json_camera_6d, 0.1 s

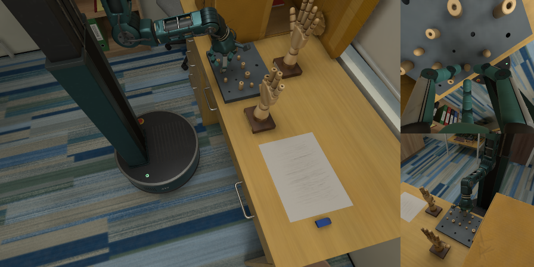R 93 -288 950, 3 48 88, -83 51 -25, 30, tips 0 -23 152, 20 11 153, -20 12 152. Base. Camera 1512, -3 -48 -87
{"arm": {"position": [0.093, -0.288, 0.950], "rotation": [0.564, 0.715, -0.413, -0.825, 0.508, -0.247], "gripper": 0.030, "thumb": [0.000, -0.023, 0.152], "index": [0.020, 0.011, 0.153], "middle": [-0.020, 0.012, 0.152]}, "base": [0.000, 0.000, 0.000]}

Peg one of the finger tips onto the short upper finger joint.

{"arm": {"position": [0.093, -0.284, 0.957], "rotation": [0.564, 0.715, -0.413, -0.825, 0.508, -0.246], "gripper": 0.027, "thumb": [0.000, -0.020, 0.152], "index": [0.017, 0.010, 0.153], "middle": [-0.018, 0.011, 0.152]}, "base": [0.000, 0.000, 0.000]}
